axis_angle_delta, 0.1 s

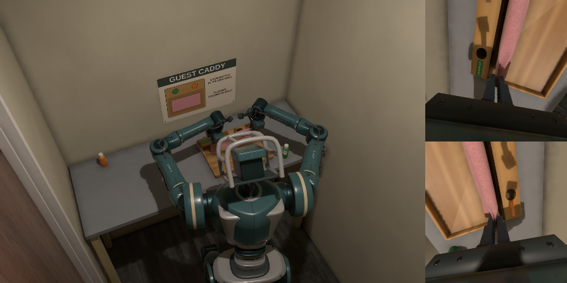R 583 -132 114, 25 7 -96, 92 28 26, 7. L 522 79 114, 24 8 -97, -93 -27 -26, 7. Base. Camera -817 216 1589, 67 -7 -74, -12 -99 -2

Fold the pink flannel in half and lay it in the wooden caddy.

right position: -2.8 -0.8 -2.7; rotation: 0.42 -0.87 -0.27 2.2; gripper: 0.4
left position: -2.7 -0.8 -2.6; rotation: 0.21 -0.95 -0.23 2.3; gripper: 0.4
base: 0.0 0.0 0.0
